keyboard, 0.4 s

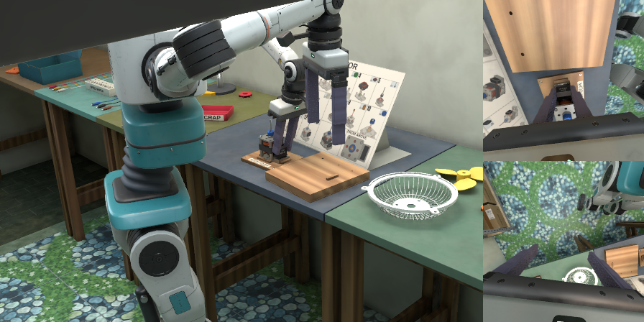R 143 452 1211, 0 100 0, -25 0 97, 128. L 76 714 1758, -20 96 18, -77 -4 -64, 36. Base. Camera 771, -3 39 92, 100 6 0

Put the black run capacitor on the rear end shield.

L> d2 f6 k1 l2 x35
